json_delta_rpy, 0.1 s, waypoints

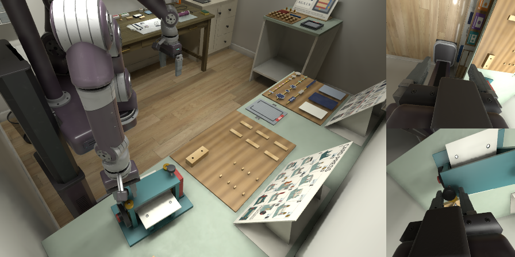R -56 -373 1023, -1 -1 -100, 96 -27 -1, 39. L 412 -42 1148, 0 0 -100, 0 -100 0, 94. Base. Camera -198 -769 1679, 53 49 -69, 71 -70 5

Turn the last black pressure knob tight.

{"right": {"position": {"x": 1.1, "y": 0.6, "z": 0.1}, "rotation": {"roll": 0.6, "pitch": 0.0, "yaw": 47.7}}, "left": {"position": {"x": 0.7, "y": -0.2, "z": 0.1}, "rotation": {"roll": -0.1, "pitch": 0.0, "yaw": 0.0}}, "base": {"forward": 0.1, "left": 0.0, "turn_left": 0.0}}
